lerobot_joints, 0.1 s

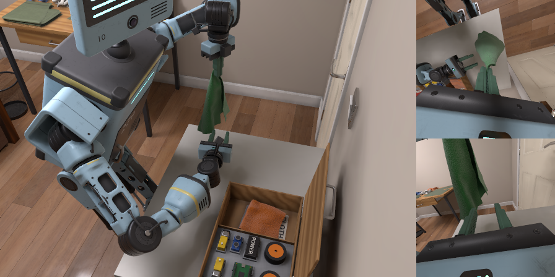R joints 71 29 -80 105 134 -22 -83, 376 109 149, -9 99 -8, 100 9 1, 40. L joints 126 50 -69 127 116 -105 -126, 344 194 357, 1 -5 -100, 49 87 -4, 2. Torso joints 438. Base. Camera 642 -878 1096, -22 69 -69, 96 29 -2
{"right_j1.pos": 71.0, "right_j2.pos": 28.6, "right_j3.pos": -79.9, "right_j4.pos": 105.0, "right_j5.pos": 133.6, "right_j6.pos": -21.8, "right_j7.pos": -83.1, "right_grip.pos": 36, "left_j1.pos": 125.8, "left_j2.pos": 49.8, "left_j3.pos": -69.3, "left_j4.pos": 127.4, "left_j5.pos": 116.0, "left_j6.pos": -105.1, "left_j7.pos": -126.3, "left_grip.pos": 2, "t1.pos": 438.1, "forward.pos": 0.0, "left.pos": 0.0, "turn_left.pos": 0.0}

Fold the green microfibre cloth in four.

{"right_j1.pos": 71.1, "right_j2.pos": 28.5, "right_j3.pos": -79.8, "right_j4.pos": 105.0, "right_j5.pos": 133.6, "right_j6.pos": -21.8, "right_j7.pos": -83.1, "right_grip.pos": 36, "left_j1.pos": 125.9, "left_j2.pos": 49.8, "left_j3.pos": -69.3, "left_j4.pos": 127.4, "left_j5.pos": 116.0, "left_j6.pos": -105.1, "left_j7.pos": -126.3, "left_grip.pos": 0, "t1.pos": 438.0, "forward.pos": 0.0, "left.pos": 0.1, "turn_left.pos": 0.0}
